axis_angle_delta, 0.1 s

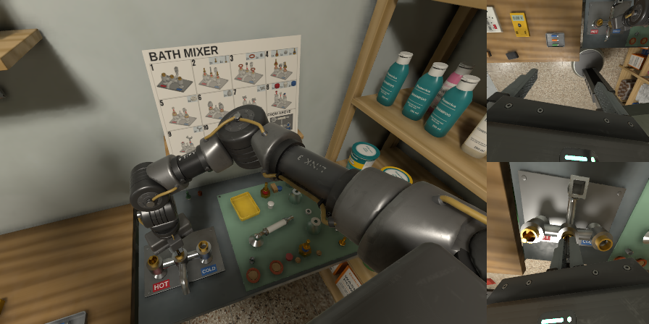R 490 -4 112, 0 0 -100, 21 -98 0, 8. L 400 271 531, 0 0 -100, -39 -92 0, 110. Base. Head -27 43. Camera 124 -38 765, 65 -33 -69, -46 -89 0

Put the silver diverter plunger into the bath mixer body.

right position: 0.0 0.0 0.0; gripper: 2.1
left position: 0.0 0.0 0.0
base: 0.0 0.0 0.0
head: 0.1 0.0
